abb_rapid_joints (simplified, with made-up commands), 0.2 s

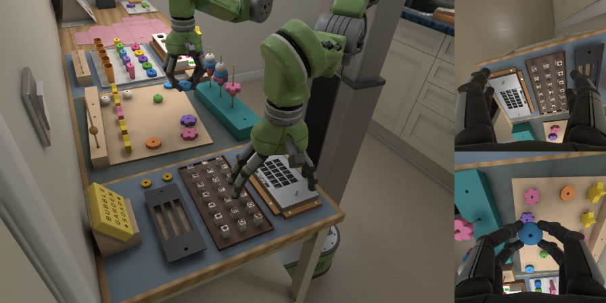R joints -30 -19 60 74 119 149 148, 411 -4 154, 3 1 -100, 100 3 3, 20, tips 19 -17 146, 18 19 146, -18 20 146, -18 -19 146. L joints 40 -33 76 67 125 142 -106, 347 425 148, 0 0 -100, 98 -18 0, 126, tips 18 74 147, 18 -74 147, -18 -74 147, -18 74 147. Torso joints 845. Base. Camera 581 799 576, -27 -72 -64, -94 34 2
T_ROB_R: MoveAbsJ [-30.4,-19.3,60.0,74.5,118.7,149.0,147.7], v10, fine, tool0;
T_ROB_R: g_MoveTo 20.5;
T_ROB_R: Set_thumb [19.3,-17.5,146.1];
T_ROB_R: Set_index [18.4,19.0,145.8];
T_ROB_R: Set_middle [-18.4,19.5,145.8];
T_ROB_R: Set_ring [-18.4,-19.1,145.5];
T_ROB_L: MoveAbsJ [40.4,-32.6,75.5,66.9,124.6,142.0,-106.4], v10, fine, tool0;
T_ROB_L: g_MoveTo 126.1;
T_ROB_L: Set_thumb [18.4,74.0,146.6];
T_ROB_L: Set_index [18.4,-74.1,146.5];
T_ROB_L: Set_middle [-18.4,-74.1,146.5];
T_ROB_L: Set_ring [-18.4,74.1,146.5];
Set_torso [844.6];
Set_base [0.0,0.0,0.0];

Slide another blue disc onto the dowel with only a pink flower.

T_ROB_R: MoveAbsJ [-33.7,-32.0,75.0,75.2,110.1,159.2,139.5], v300, fine, tool0;
T_ROB_R: g_MoveTo 5.5;
T_ROB_R: Set_thumb [18.3,-3.3,140.0];
T_ROB_R: Set_index [18.4,-2.8,136.9];
T_ROB_R: Set_middle [-18.4,-2.3,136.9];
T_ROB_R: Set_ring [-18.4,1.0,137.6];
T_ROB_L: MoveAbsJ [40.4,-32.7,75.5,67.0,124.6,141.9,-106.4], v10, fine, tool0;
Set_base [0.1,0.0,0.0];
